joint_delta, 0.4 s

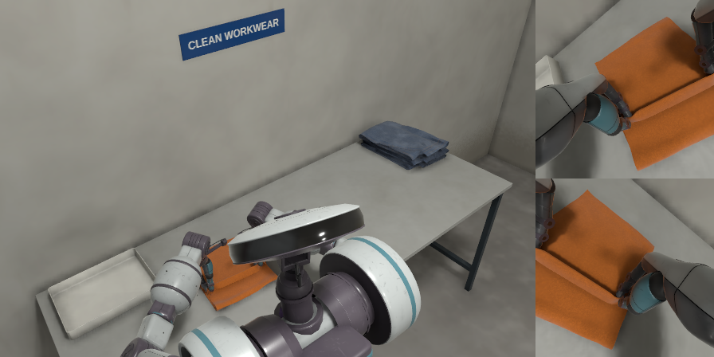R joints 44 38 -35 90 40 -86 29, 678 -300 837, -39 -1 -92, 92 -5 -39, 0, tips 21 47 153, 34 62 155, 6 65 153. L joints 58 12 -58 80 35 -87 49, 688 -78 837, -40 -1 -92, -92 6 40, 0, tips 20 -47 154, 31 -66 154, 6 -64 154. Torso joints 550. Base. Camera -426 368 2176, 68 -45 -58, -58 -81 -4

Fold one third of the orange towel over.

R504496499491494509497500t503530488i494482491m501493497 L502497501491495510496500t505469487i498516492m501507496 B500500500
